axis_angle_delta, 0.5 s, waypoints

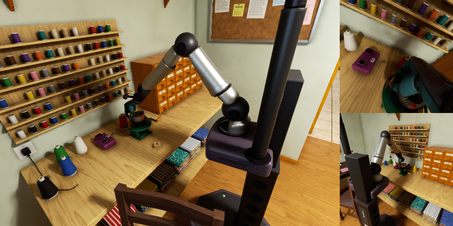R 675 46 173, 9 24 -97, 96 -28 2, 2, tips 16 35 124, 16 59 125, 7 45 62, -10 43 56, -22 42 51. Base. Camera -27 720 708, 44 -75 -49, -88 -48 -7

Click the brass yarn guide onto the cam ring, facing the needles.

position: 0.0 0.0 -0.1; rotation: 0.29 0.72 0.63 0.9; gripper: 0.0; thumb: 0.5 3.6 -1.8; index: 0.7 -3.4 -2.0; middle: 0.0 0.0 0.0; ring: 0.1 -0.1 0.0; little: 0.0 0.0 0.0
base: 0.0 0.0 0.1
